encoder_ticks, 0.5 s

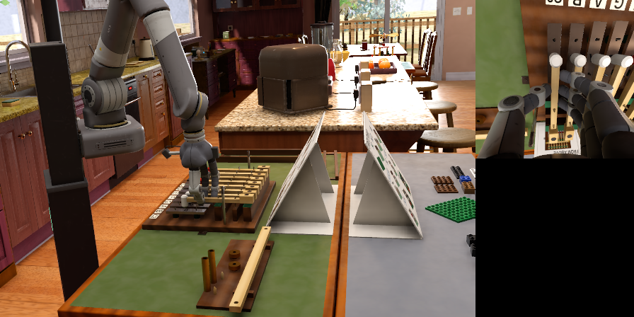R joints 62 25 -1 131 5 30 -136, 263 -335 89, 7 6 -100, 57 82 9, 10, tips 0 -17 176, 30 15 178, 0 16 178, -30 17 178. Torso joints 788. Base. Camera -164 -1785 627, 34 90 -27, 93 -37 -6
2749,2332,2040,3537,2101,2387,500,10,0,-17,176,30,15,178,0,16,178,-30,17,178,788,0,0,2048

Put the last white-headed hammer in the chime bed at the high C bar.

2750,2335,2041,3538,2104,2381,500,0,0,-15,176,30,14,178,0,14,178,-30,15,177,788,0,0,2048
